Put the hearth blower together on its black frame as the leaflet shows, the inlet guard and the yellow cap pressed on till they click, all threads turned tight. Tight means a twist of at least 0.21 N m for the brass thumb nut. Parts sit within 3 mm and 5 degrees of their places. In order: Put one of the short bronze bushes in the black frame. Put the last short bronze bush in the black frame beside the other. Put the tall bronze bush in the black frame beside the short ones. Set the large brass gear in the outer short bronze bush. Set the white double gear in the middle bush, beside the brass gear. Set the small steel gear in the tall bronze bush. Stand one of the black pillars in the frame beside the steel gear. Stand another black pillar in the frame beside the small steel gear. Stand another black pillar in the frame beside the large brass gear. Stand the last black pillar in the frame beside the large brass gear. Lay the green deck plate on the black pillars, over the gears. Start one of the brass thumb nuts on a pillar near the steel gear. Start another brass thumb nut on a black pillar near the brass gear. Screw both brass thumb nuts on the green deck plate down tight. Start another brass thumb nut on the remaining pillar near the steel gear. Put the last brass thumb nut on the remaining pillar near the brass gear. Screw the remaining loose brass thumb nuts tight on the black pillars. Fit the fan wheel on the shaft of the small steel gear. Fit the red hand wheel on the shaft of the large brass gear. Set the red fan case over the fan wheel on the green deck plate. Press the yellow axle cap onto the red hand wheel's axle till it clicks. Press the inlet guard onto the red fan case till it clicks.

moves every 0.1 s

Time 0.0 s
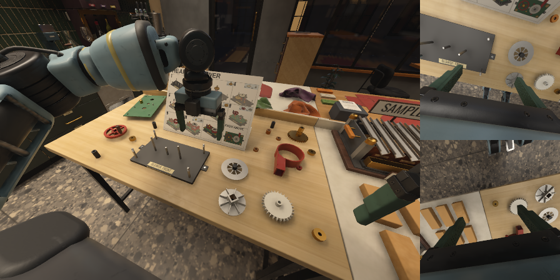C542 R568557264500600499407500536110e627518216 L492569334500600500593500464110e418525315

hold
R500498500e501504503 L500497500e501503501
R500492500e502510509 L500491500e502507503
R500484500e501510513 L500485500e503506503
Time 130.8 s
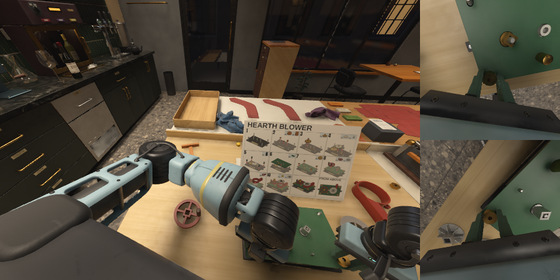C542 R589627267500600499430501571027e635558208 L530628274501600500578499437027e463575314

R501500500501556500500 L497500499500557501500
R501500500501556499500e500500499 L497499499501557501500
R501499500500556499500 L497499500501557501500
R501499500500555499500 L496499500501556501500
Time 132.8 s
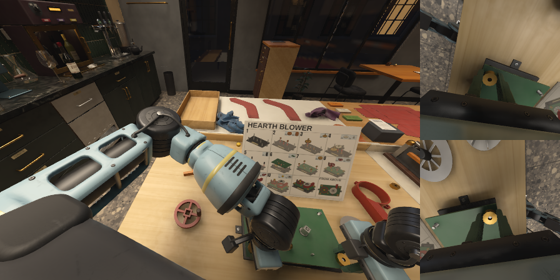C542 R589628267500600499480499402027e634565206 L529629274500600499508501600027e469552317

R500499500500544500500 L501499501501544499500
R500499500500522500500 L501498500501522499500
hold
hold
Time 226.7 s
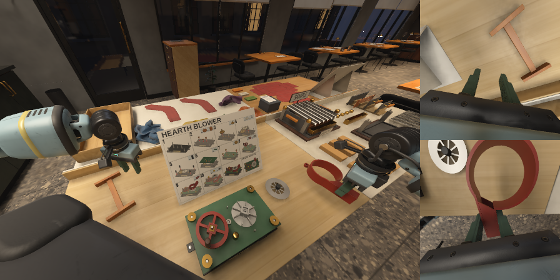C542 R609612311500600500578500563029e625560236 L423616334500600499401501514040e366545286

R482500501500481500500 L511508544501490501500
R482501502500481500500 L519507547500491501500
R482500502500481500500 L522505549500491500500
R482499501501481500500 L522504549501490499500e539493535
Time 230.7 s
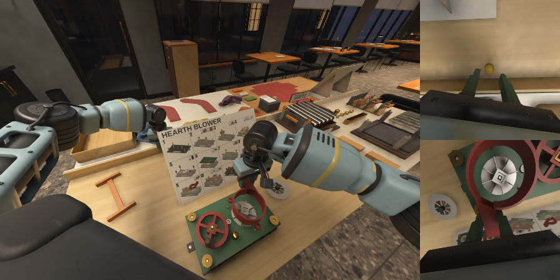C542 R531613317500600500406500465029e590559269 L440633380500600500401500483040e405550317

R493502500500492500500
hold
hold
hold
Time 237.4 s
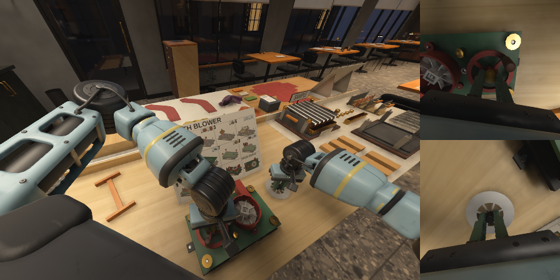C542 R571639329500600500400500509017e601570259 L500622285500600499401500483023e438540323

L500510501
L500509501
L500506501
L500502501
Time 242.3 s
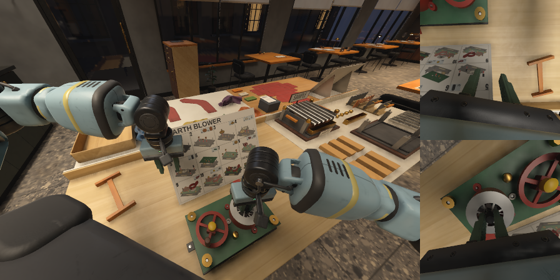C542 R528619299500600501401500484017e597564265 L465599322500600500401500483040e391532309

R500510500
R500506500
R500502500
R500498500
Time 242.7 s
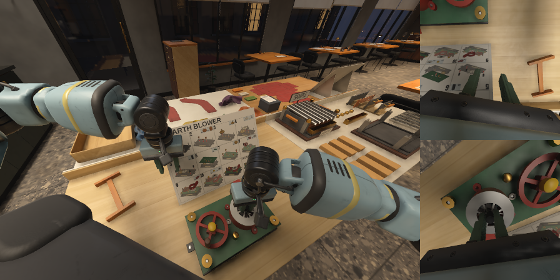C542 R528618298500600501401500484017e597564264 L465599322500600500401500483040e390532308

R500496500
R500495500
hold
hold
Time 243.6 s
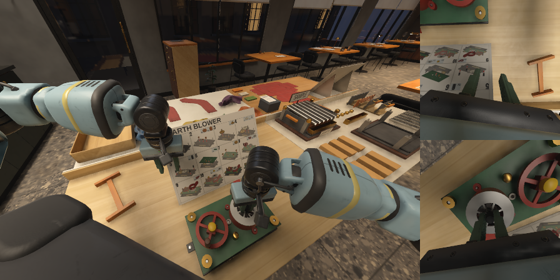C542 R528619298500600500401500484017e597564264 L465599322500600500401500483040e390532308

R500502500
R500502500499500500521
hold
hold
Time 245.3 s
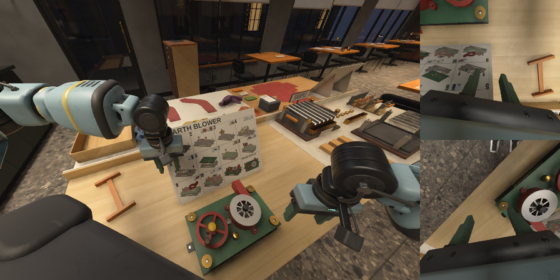C542 R563603284500600500401500510070e625556238 L465599322500600500401500483040e390532308

R551492479500511499500
R549491480499510500500
R539493484499508500500
R527496489500506500500
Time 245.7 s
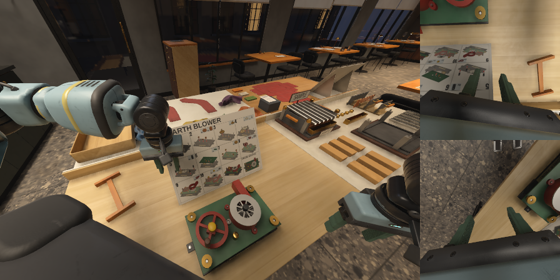C542 R583599276500600500403500525070e634552218 L465599322500600500401500483040e390532308

R513498495
R504499499
hold
hold
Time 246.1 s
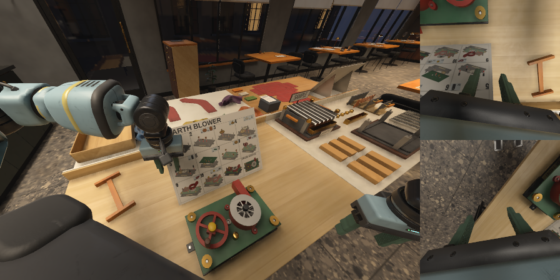C542 R587599274500600500404500527070e635552214 L465599322500600500401500483040e390532308

hold
hold
hold
hold
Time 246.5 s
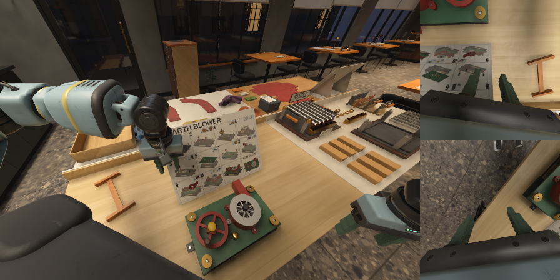C542 R587599275500600500404500527070e635552214 L465599322500600500401500483040e390532308

hold
hold
hold
hold
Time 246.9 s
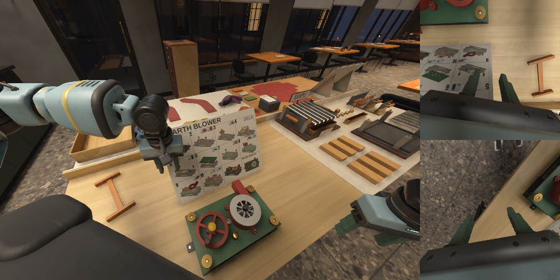C542 R587599275500600500404500527070e635552215 L465599322500600500401500483040e390532308

done
